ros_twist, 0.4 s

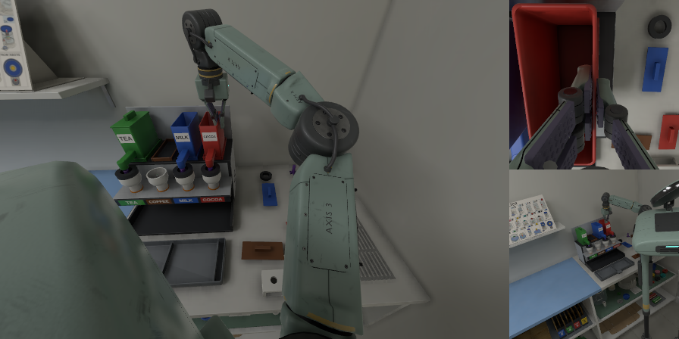R 547 510 318, 13 12 -98, 71 -71 1, 2. Base. Head 42 38. Camera 220 58 547, 59 53 -62, 67 -74 0

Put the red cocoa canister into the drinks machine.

twist: {linear: {x: 0.000, y: 0.000, z: -0.001}, angular: {x: 0.00, y: 0.00, z: 0.00}}
gripper: {position: 0.014}
cmd_vel: {linear: {x: 0.000, y: 0.000}, angular: {z: 0.000}}
head: {pan: 0.00, tilt: 0.00}
